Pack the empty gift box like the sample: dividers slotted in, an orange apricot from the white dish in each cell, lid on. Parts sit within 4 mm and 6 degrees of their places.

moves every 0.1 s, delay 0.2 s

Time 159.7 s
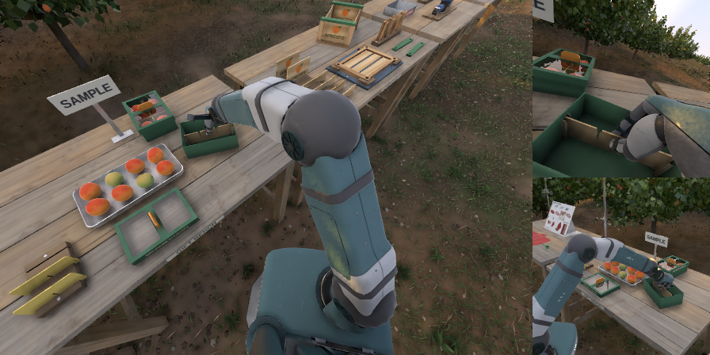C557 R447635389464593496484498599000t515540623i521552625m505555623e518547299

hold
hold
R501501498500496496500
R501501496501492492500
R502501494501489489500
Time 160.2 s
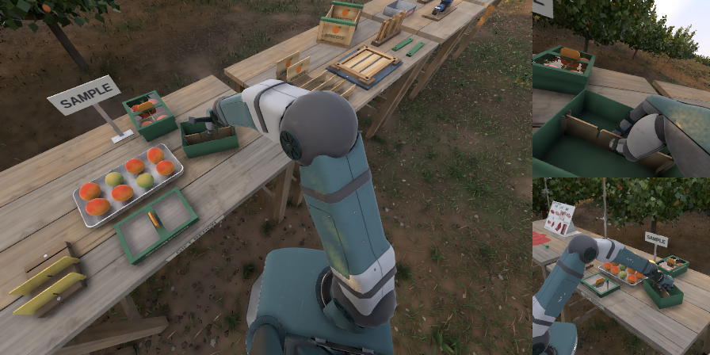C557 R447636389465594496482498598000t515540623i521552625m505555623e518547300

R503500493501487488500
R503500492502486488500
R504501491504485489500
R504501491505485490500
R504501490505485490500
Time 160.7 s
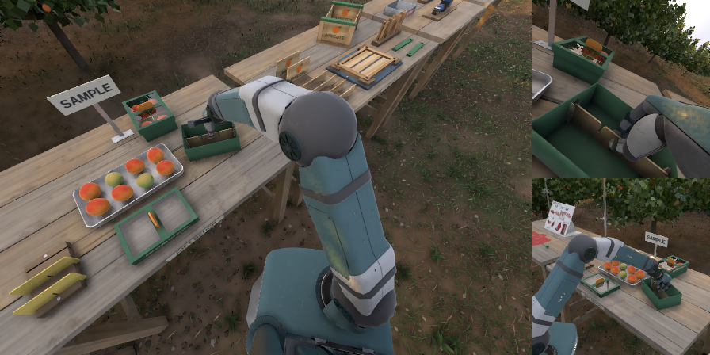C557 R449636385485599494460500591000t516540623i521553625m505553623e518547299

R504501490505485490500t500509497m499499500
R505501489506484490500
R506501488506484491500
R506501487507485491500t499509497m500501501
R507502486507485492500
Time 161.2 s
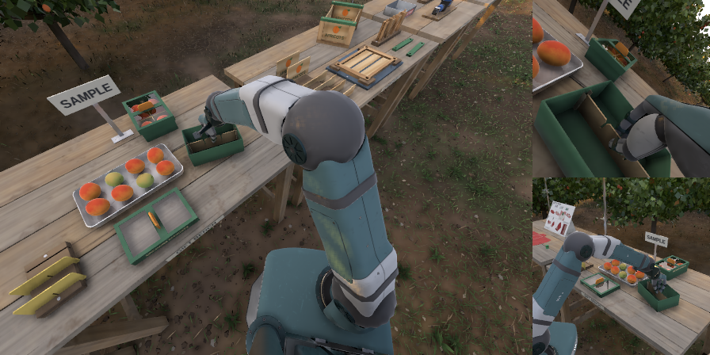C557 R452636381503600503436499577000t516539624i521553625m504552622e519544296

R507502486508484492500
R507502486508484492500
R507502486509485493500
R508502486509485493500
R508502485510485493500
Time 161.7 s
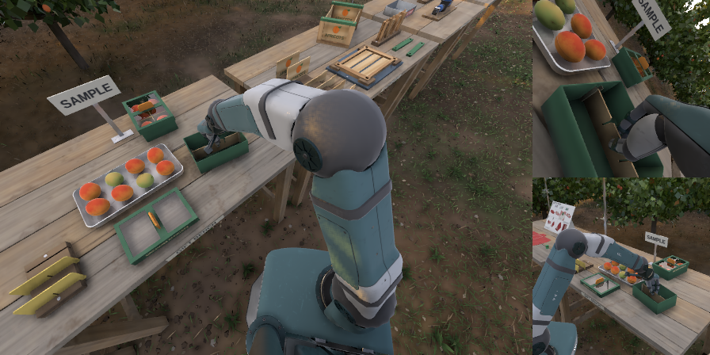C557 R456636375513597520418499557000t516539624i521554626m504553623e522540290

R508503486510486494500
R508503485511486494500
R512503481510488495500t497510497i500491497
R516503476508490496500
R518502474505494497500
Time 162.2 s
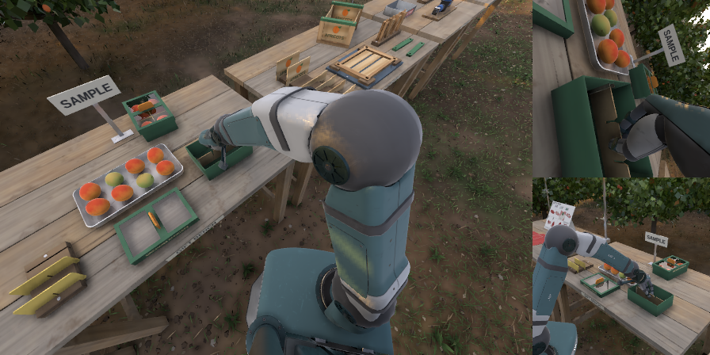C557 R460636368515590541407499536000t516539624i521555626m504553623e526536284

R516502477
R510502486
hold
hold
hold
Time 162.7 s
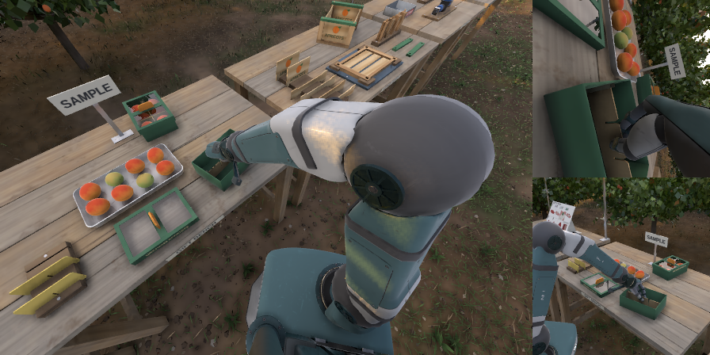C557 R466637359514588546405500531000t515540624i521555626m504553623e531533277

R501501499t499504499i500495498
R501500499t501500500i500499500
Rt500498500i500502500m500502500
R500497500t500496500i500504500m500505500
R500486500t499489500i500512499m500511501
R500475500499501501500t500487500i500514499m500512501
R504470499497506504500t500490500i500509499m500509501
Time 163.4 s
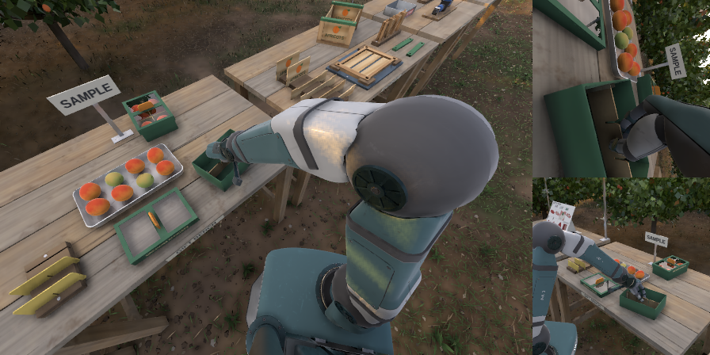C557 R466636359515588546405500531005t515537624i521558626m504556623e532532276

R509472499494511507500i500503500m500505501
R514482498492516510500t500499500i500499500
R516493498491519513500
R517499497490520514500
R517499497490520513500
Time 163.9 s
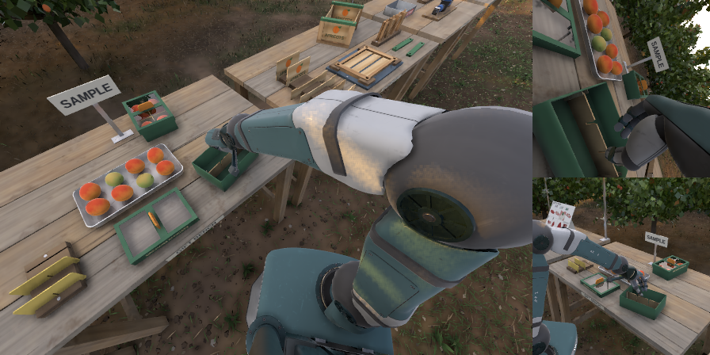C557 R470624358511593535412493547027t515526624i521569625m504568625e538530269

R518499498491520513500
R518500498491520514500
R518500497491521514500
R518500497491520514500
R519500497491520514500
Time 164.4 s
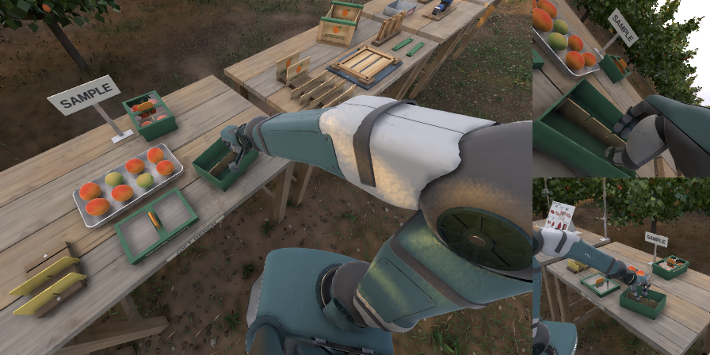C557 R478624355496598517439484577027t515526624i521568625m504568625e543529264

R518500497492520514500
R519500496492520514500
R519500496492520514500
R519501496492520515500
R518501496492520515500
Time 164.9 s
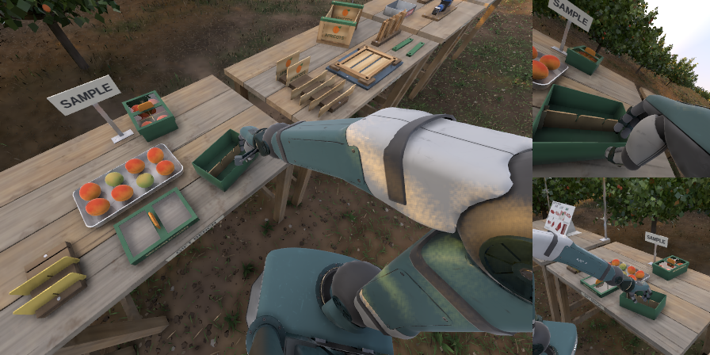C557 R487624353474596507475486596027t515526624i521568625m504568625e547528258

R518501496493519514500
R517500496494518513500
R513500497495514511500
R509500498497510507500
R505501500498505503500
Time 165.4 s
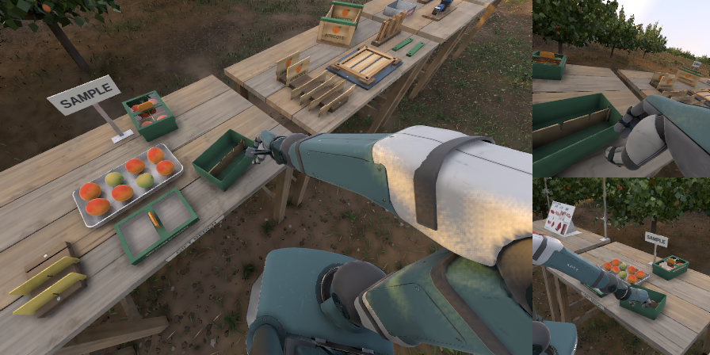C557 R494623350452588508511497599027t515526624i521568625m504568625e550528252

hold
R501500500500500500500
hold
hold
R500500501 B496500501
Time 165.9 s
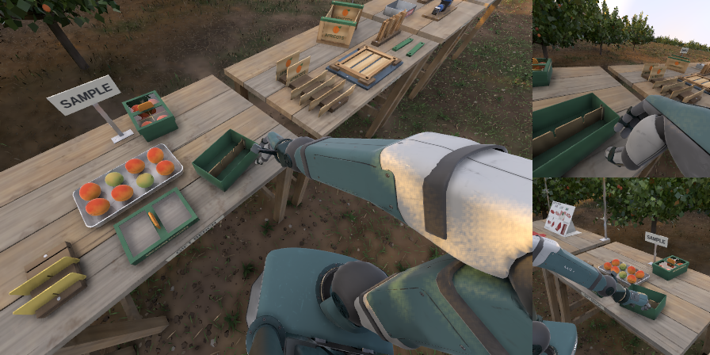C557 R496624350449585509518500598027t515526624i521568625m504568625e550528252

B488500502
B478500504
B469500506
B461500509
B454500510
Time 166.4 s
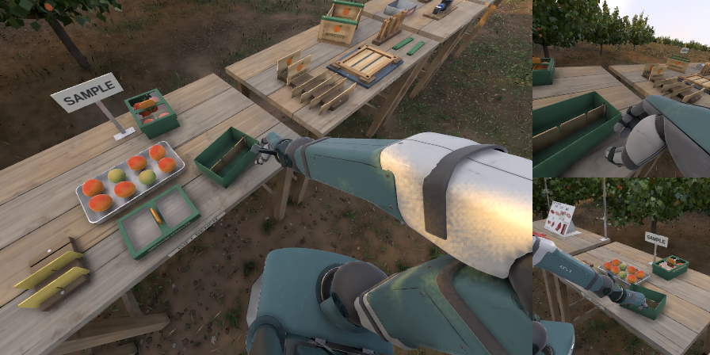C557 R496624350449585509517500598027t515526624i521568625m504568625e550528250

B447499511
B441499512
B437499512
B433499512
B429499514
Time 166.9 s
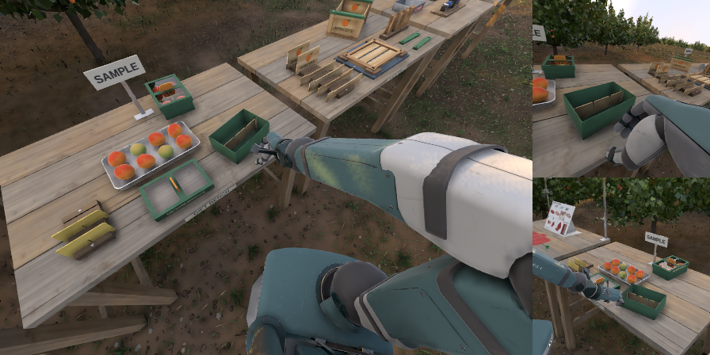C557 R496624350449585509517500598027t515526624i521568625m504568625e550528249

B427499514
B427499514
B428499514
B430499513
B433499513
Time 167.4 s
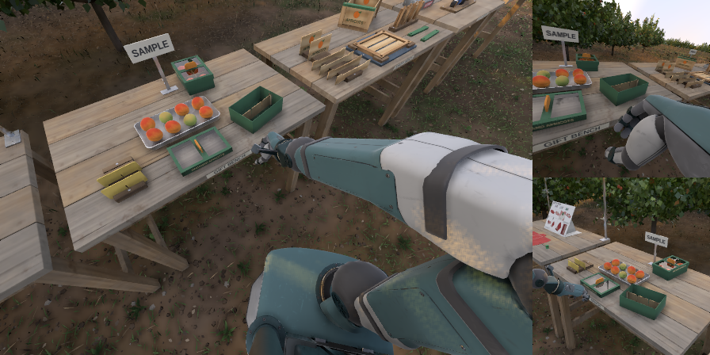C557 R496624350449585509517500598027t515526624i521568625m504568625e550528248

B437499512
R500500500 B442499511
B447500509
B454500508
B463500508
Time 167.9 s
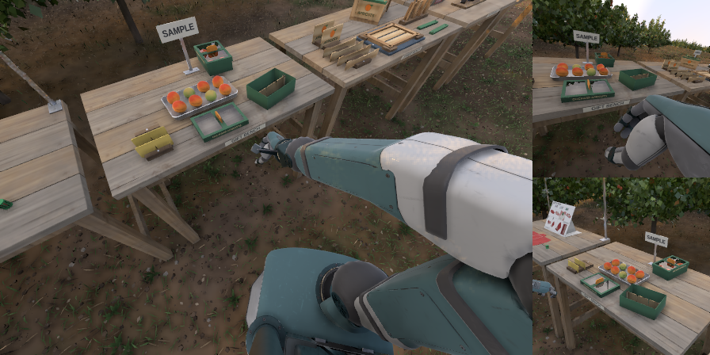C557 R496624350449585509517500598027t515526624i521568625m504568625e550528249

B471500507
B480500504
B488500503
B498500503
B507500507
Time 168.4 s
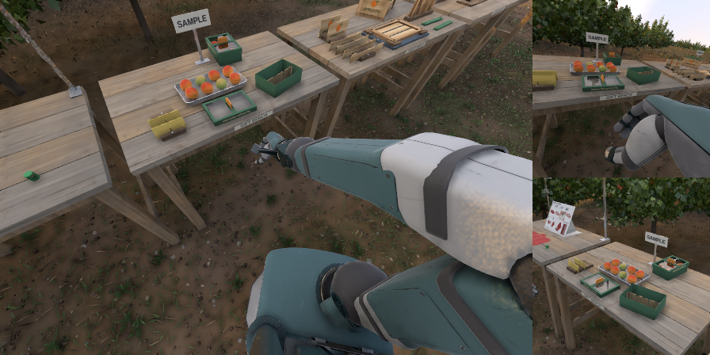C557 R496623350449585509517500598027t515526624i521568625m504568625e550528252

B516500513
B524500522
B533501529
B541501537
B548502542
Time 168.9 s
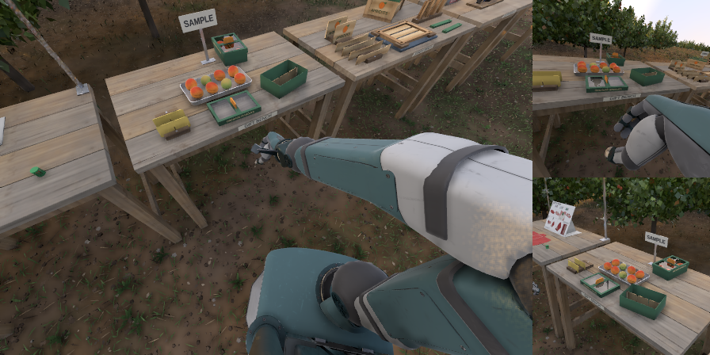C557 R496624350449585509517500598027t515526624i521568625m504568625e551528254

R499500500 B554502547
B560503552
B565503556
B569504559
B572504561
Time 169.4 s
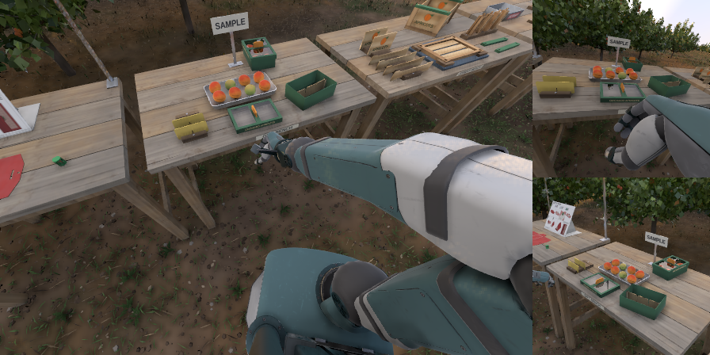C557 R496624350449585509517500598027t515526624i521568625m504568625e551528255

B573504562
B573504562
B572504563
B571504562
B568504559
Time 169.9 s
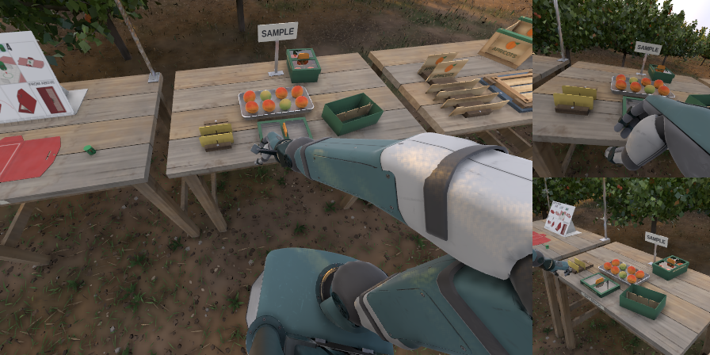C557 R496624350449585509517500599027t515526624i521568625m504568625e551528256

B565504555
B559503550
B553503544
B547502540
B540502533
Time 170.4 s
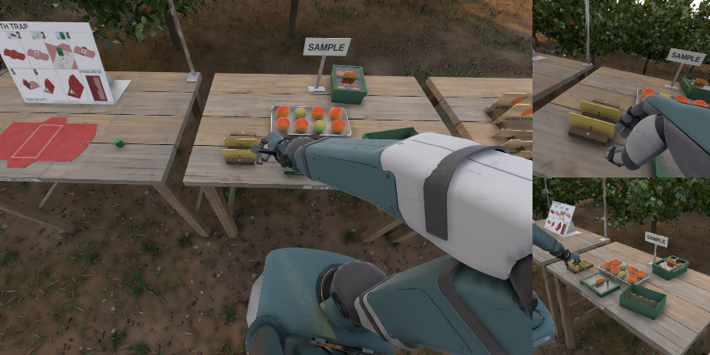C557 R496624350449585509517500599027t515526624i521568625m504568625e551528254

R500500500 B532501526
B523501520
B515501512
R501499500
hold
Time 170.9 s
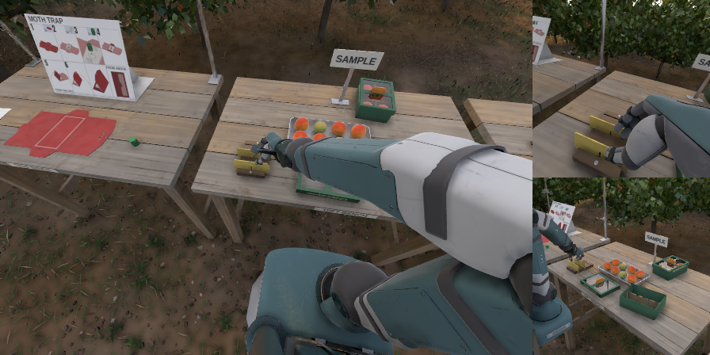C557 R496624350449585509517500598027t515526624i521568625m504568625e550528252

hold
R500500499
hold
hold
hold
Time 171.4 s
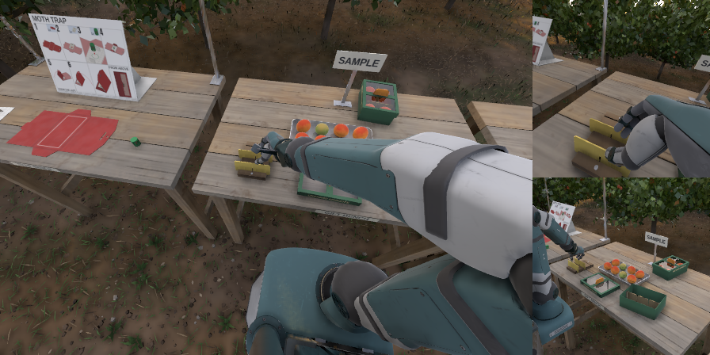C557 R496624350449585509517500598027t515526624i521568625m504568625e550528252

hold
R498509499500500501500t500504500i500495500m500496500 B500500500
R496519499500500502500
R496523499t500504500i500495500m500495500
R498521500t500504500i500495500m500495500
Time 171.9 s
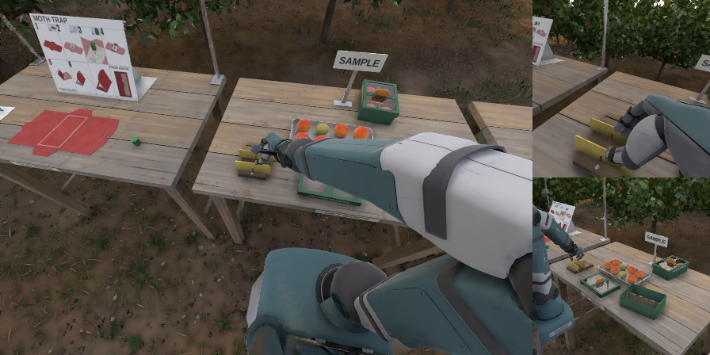C557 R495626350448585509517500598023t515528624i521566625m504566625e549528255

R500515500i500495500m500495500
R500510500t500503500i500495500m500495500
R500505499t500504500i500495500m500495500
Rt500504500i500495500m500495500
Rt500504500i500494500m500495500
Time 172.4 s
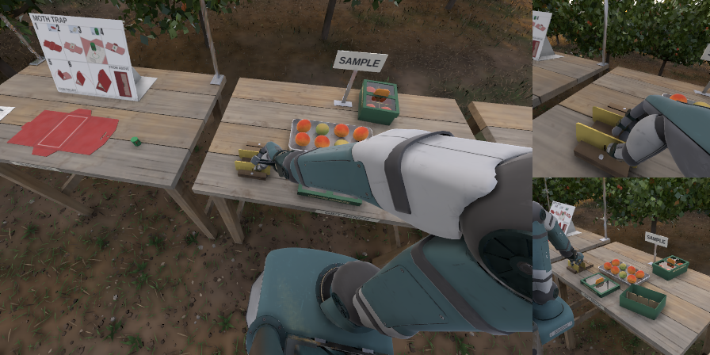C557 R494634350447585509517500598010t515533624i521558626m504558625e546528261

Rt500504500i500494500m500495500
Rt500504500m500496500
Rt499500500i499498499m500499500
Rt500505498i499495498m500499499
Rt501510496i499493497m500498498
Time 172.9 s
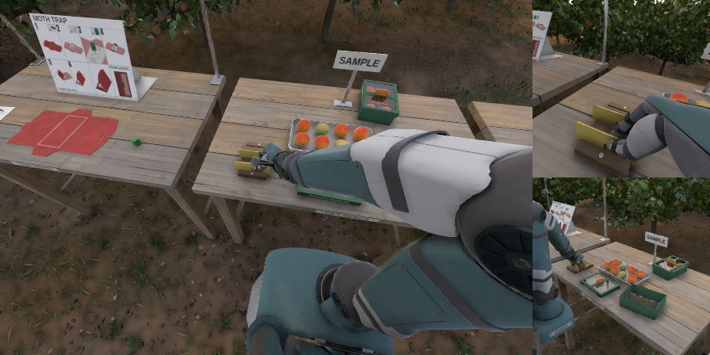C557 R494634350447585509517500598000t515537625i522552626m504552626e546528261

Rt502515495i500494497m500497498
R501498500t502515495
R500487500t502516495m501497499
R500474501t501515495
R502461501
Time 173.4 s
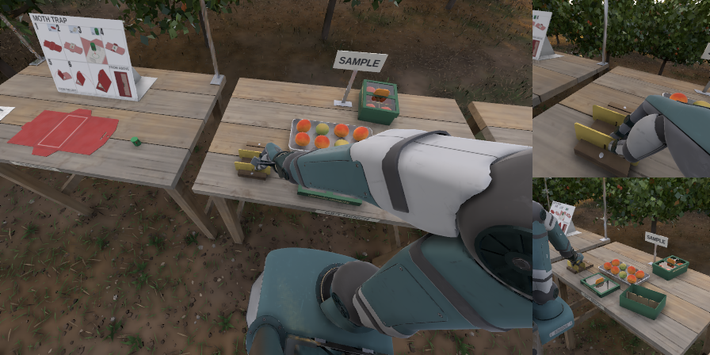C557 R495634349448585509518500598000t515536624i522548625m504550624e547528259

R507456503501502500500
R525467512501507500500
R544483521501513500500
R556495526501517501500
R561499525502518500500
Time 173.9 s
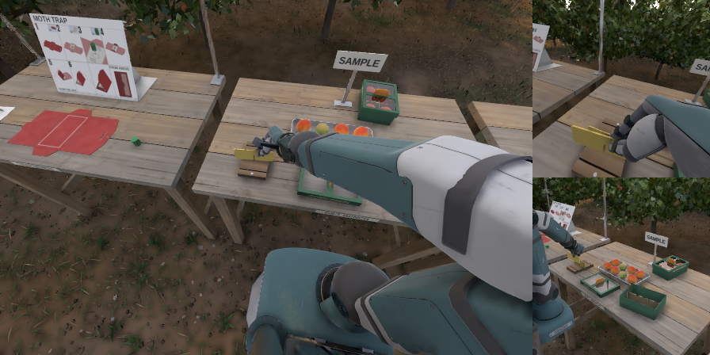C557 R501616353448584514524499597000t515537624i522548625m505551625e552529247

R565501522502517500500
R567501519502518499500
R569501514502518499500
R570501509501518499500t503515495m500496498
R570501505501518499500
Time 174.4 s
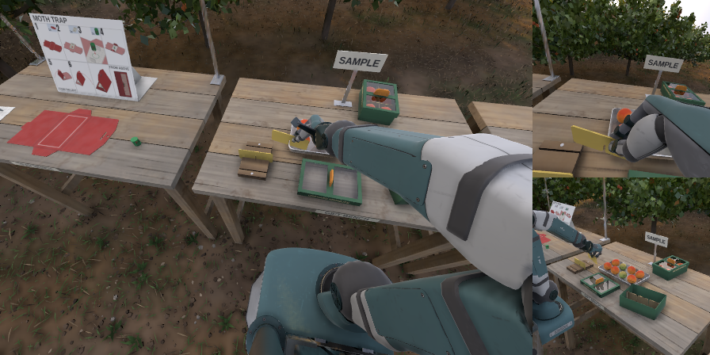C557 R532615365454583531552497585000t515537624i522548625m505551625e549529247

R571501501502518499500
R571501496502517499500
R570501492501517499500
R569501488501517499500
R569501484502517498500
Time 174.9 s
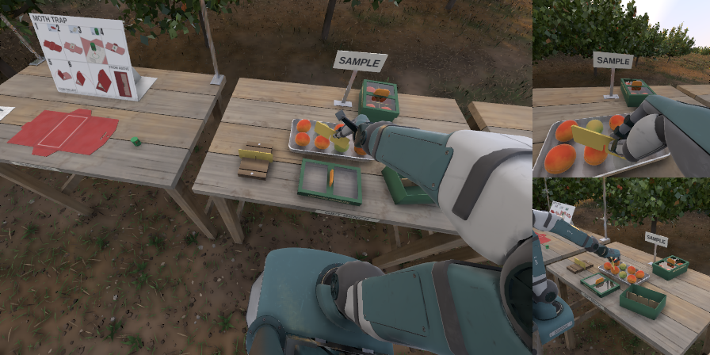C557 R567615366466583545576495565000t515537624i522548625m505551625e547528249

R568501479502517498500
R566502475501518499500
R564502471501518499500
R563501467501517498500
R560501463501517498500i499496499m500495498
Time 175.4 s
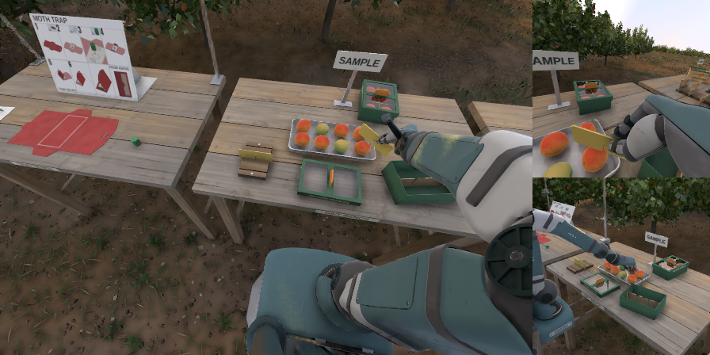C557 R600616357482582555592493539000t515537624i522548625m505551625e546528252

R558501460501517498500
R554501458500517498500
R549501459500515498500
R538501466500512499500i499492496
R527502475500509499500
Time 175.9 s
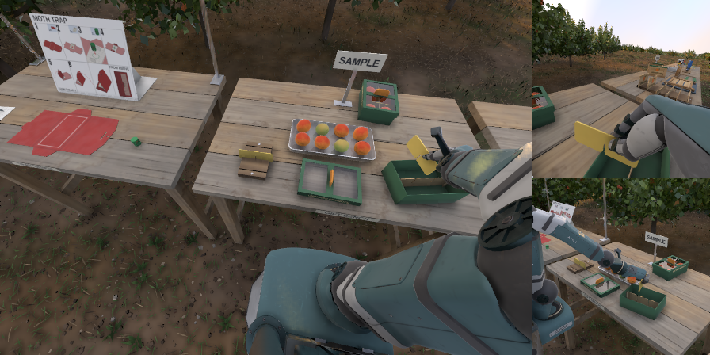C557 R629615339501581559599491511000t516538624i522551626m505550625e546528254

R515502486
R507501494
hold
hold
hold
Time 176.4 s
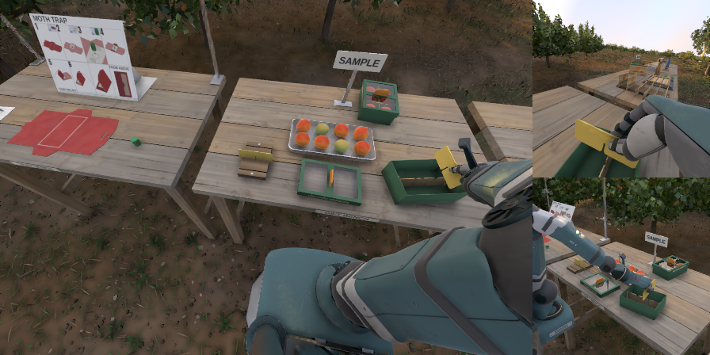C557 R638616331508581559599489501000t516538624i522551625m505550625e547528255

R500500499
hold
R500500499
hold
Ri499493498m500495497
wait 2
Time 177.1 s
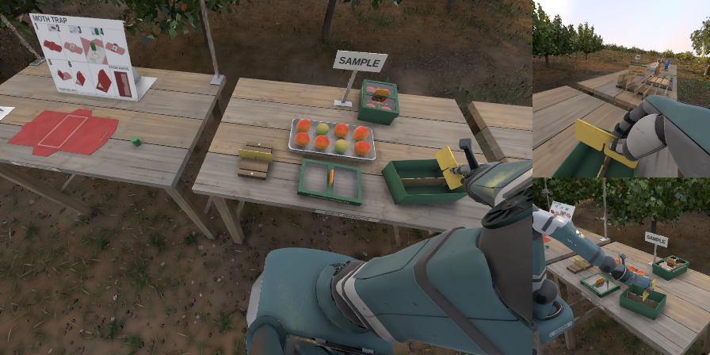C557 R638616330508581558599489501000t516538624i522552626m504550625e547528254

R501502501497498500500i499491497
R502504502494496500500
R502506502495497500500
R500507500
R499507500
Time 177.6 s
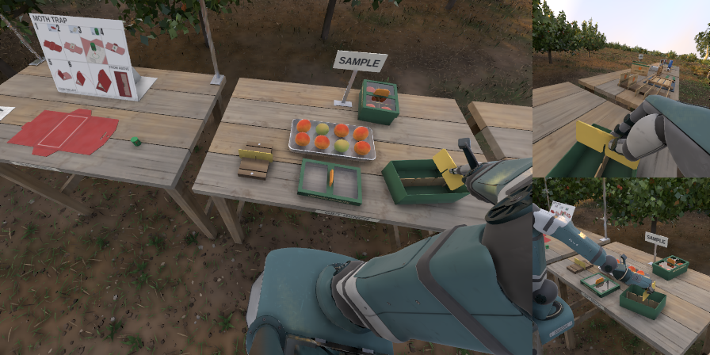C557 R639618331506584554599489505000t516538624i522551626m504550624e548528256

R500506500
R501505500
R500504500
R500504499
R500503498
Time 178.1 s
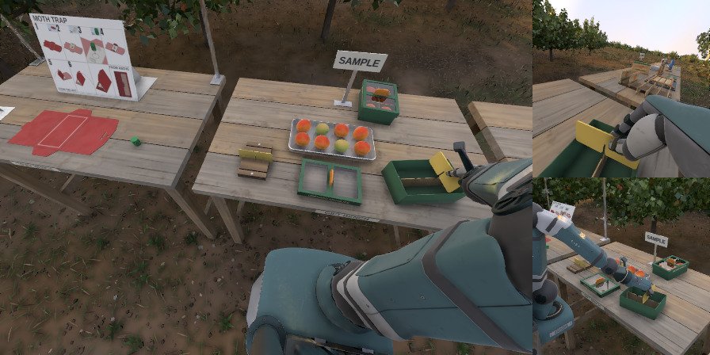C557 R639621331506584554599489505000t516538624i522551626m504550624e550528257

R500503498
R500503498
R500505499
R500506500
R500508501
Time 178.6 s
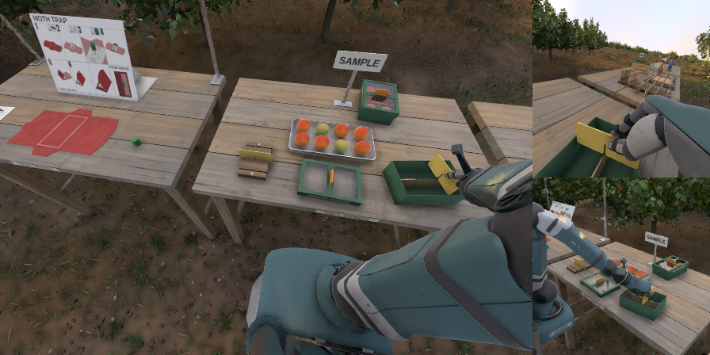C557 R639622330506584554599489505000t517538624i522551626m504550624e551528257

R500508501499499501500t500513495m500496498
R500510502498499501500
R500511502499500502500
R501508502
R501503501500500500500
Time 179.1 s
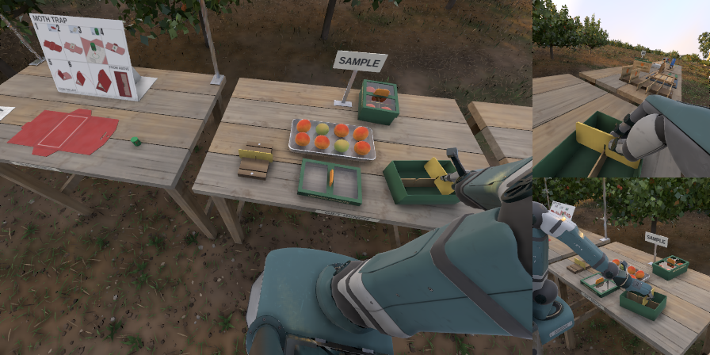C557 R639627331504585552599491506000t516538624i522551626m504550624e554528260

R500500500
hold
hold
hold
R501505498503502499500
R501510497507504498500
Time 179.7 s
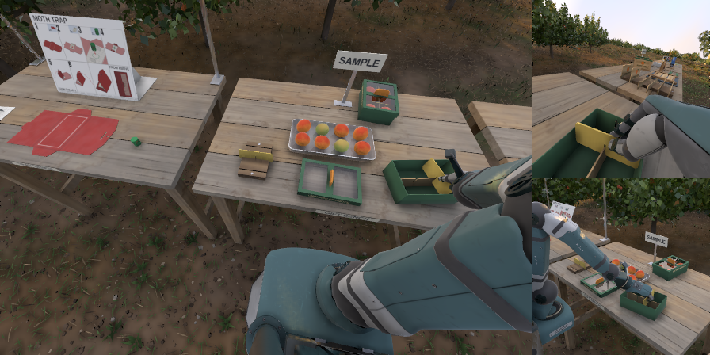C557 R639628331504585552599491506000t516538624i522551626m504550625e555529260

R501513498
R500513499502501499500
R500512499
R500510500
R500507500
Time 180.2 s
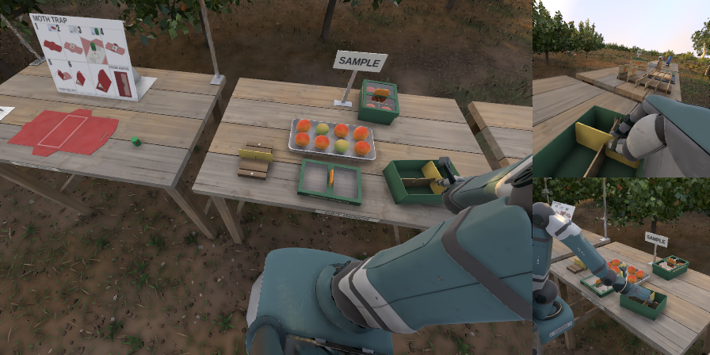C557 R639633330508582557599489502000t516538624i522551626m504550625e560529263

R500504500
R500502500
hold
hold
R500500500t500507498i499496499m500498499
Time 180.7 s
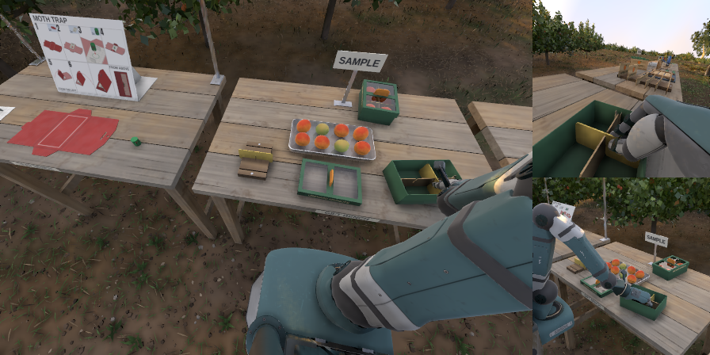C557 R639636330508581557599489502000t516538624i522551626m504550624e561530265

Rt500500501i500501500m500499500
R500499500t500498500i500502500m500502500
R500497500t500496500i501507502m500504500
R500486500t500491499i501515500m500510499
R498475501t500485499i500521498m500515500
R487470510500496500500t499492500i499513498m500513501
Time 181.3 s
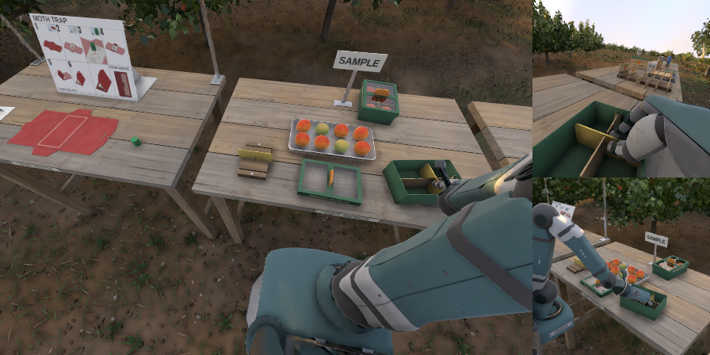C557 R639633330508582557599489502008t516533624i522556627m504555624e559529263

R474473520499492501500t499498500i499506499
R461483530499488501500
R451494536499485501500i500499500
R445500539498483501500
R442500538498482501500
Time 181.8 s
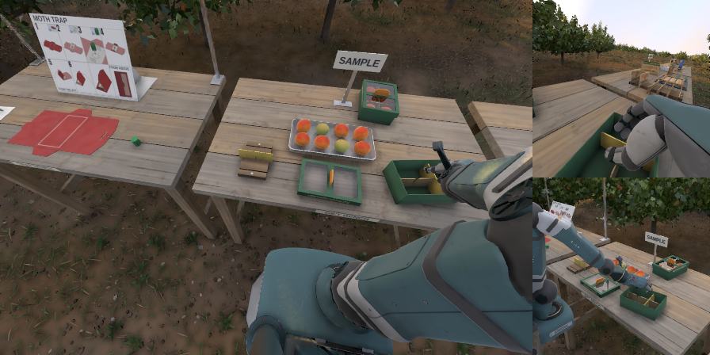C557 R625623341498582557598490517028t515526624i521569625m504568625e549528256

R440500535498482501500
R438501532498482501500
R436500529498482501500
R434500527498482501500
R433500524498482501500
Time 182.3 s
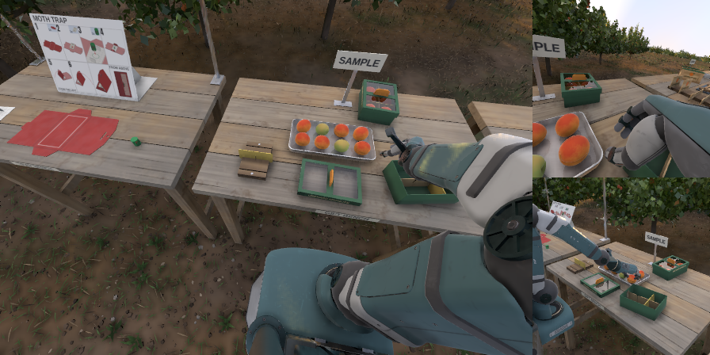C557 R594623357481585550588492547027t515526624i521568625m504568625e548528254

R432501521498482501500
R431500517499482501500
R430500514499482501500
R429500510498482501500
R429501507498481500500
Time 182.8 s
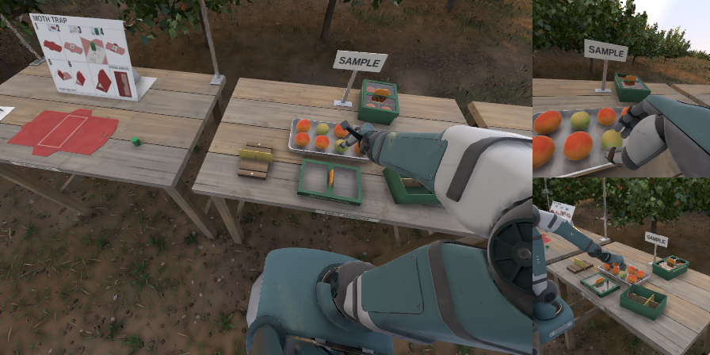C557 R561623366466586538568495573027t515526624i521568625m504568625e548528254

R429500504498481500500
R429500501498482500500
R428501496498482500500
R429500493498482500500
R431500490498483500500
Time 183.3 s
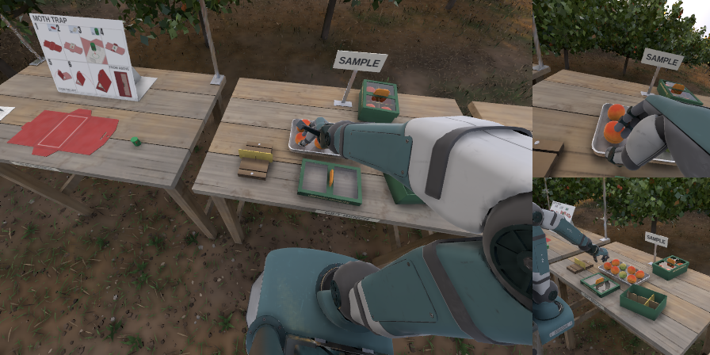C557 R526623367457588522542498591027t515526624i521568625m504568625e548528257

R436500490498484500500
R449501491499488500500
R463501492499491500500
R479500495
R491500498
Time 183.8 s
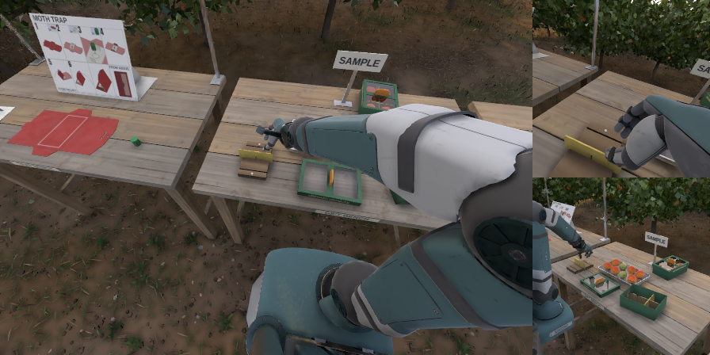C557 R499623363454589509519500598027t515526624i521568625m504568625e547528261

hold
hold
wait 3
R499500501
hold
hold
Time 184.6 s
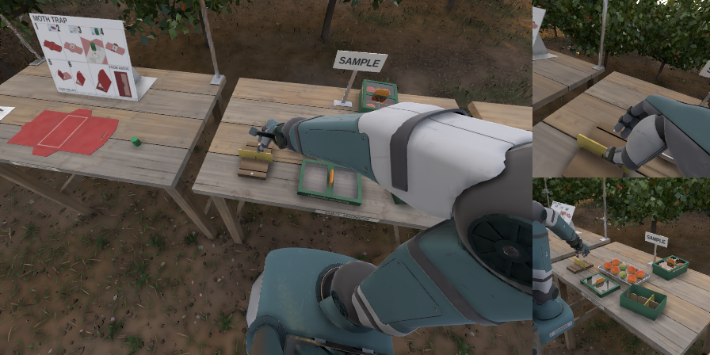C557 R497623362454588508517500598027t515526624i521568625m504568625e546528262

hold
R501510500t500504500i500497500m500495500
R502519500
R501523500t500504500i500497500m500495500
R500521500t500504500i500497500m500495500
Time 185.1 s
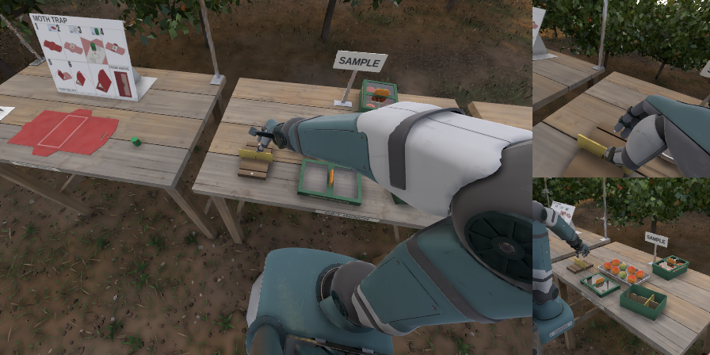C557 R497626363454588508517500598023t515528624i521567625m504565625e545529264

R500516500i500497500m500495500
R501510500t500503500i500497500m500495500
R501505500t500504500i500497500m500495500
Ri500497500m500495500
R500500500t500504500i500496500m500494500
